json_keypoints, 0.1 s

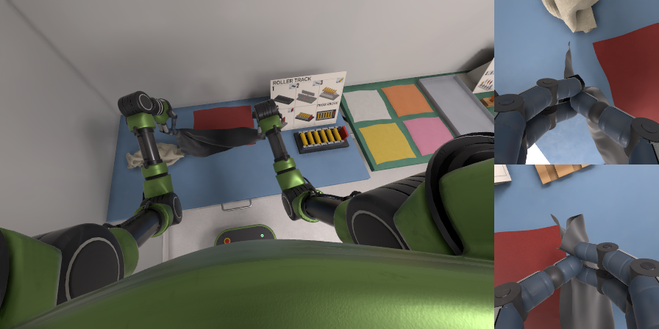R 604 -154 999, 0 0 -100, -99 12 0, 0, tips 0 -4 141, 12 6 144, -12 5 144. L 610 245 1084, 0 0 -100, 89 -45 0, 0, tips 0 3 141, 12 -5 144, -12 -5 143. Base. Head -9 66. Camera 94 -8 1764, 40 -6 -91, -15 -99 0
{"right": {"points": [604.5, -154.0, 1119.2, 613.8, -155.4, 999.2, 593.9, -152.9, 999.3], "thumb": [0.0, -4.2, 140.7], "index": [11.5, 6.5, 144.2], "middle": [-11.5, 5.2, 143.8]}, "left": {"points": [611.0, 244.8, 1204.5, 619.4, 240.4, 1084.4, 601.6, 249.4, 1084.5], "thumb": [0.0, 3.4, 140.6], "index": [11.5, -4.9, 143.5], "middle": [-11.5, -5.2, 143.4]}, "base": [0.0, 0.0, 0.000], "head": [-0.149, 1.149]}

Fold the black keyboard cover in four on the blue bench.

{"right": {"points": [615.4, -155.7, 1115.4, 624.8, -157.1, 995.4, 605.0, -154.6, 995.5], "thumb": [0.0, 14.8, 128.9], "index": [11.5, -10.6, 135.0], "middle": [-11.5, -10.4, 135.8]}, "left": {"points": [623.6, 244.5, 1197.1, 632.1, 240.3, 1077.1, 614.0, 248.9, 1077.2], "thumb": [0.0, -15.4, 128.6], "index": [11.5, 10.9, 135.4], "middle": [-11.5, 10.5, 135.4]}}
